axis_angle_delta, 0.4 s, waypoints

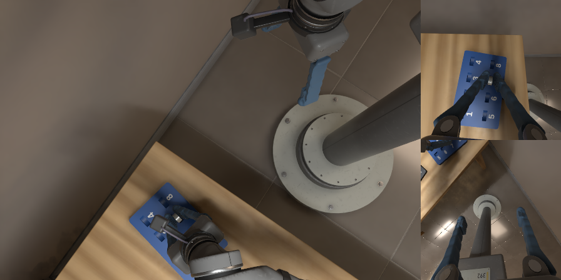R 391 -141 304, 0 0 -100, 0 -100 0, 124. L 680 8 43, 19 -46 -87, -93 -37 0, 9. Camera 604 33 890, -7 -17 -98, -92 40 0

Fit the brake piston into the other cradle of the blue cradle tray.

left position: 0.0 -0.1 -0.7; rotation: 0.57 -0.82 -0.11 0.1; gripper: 0.7
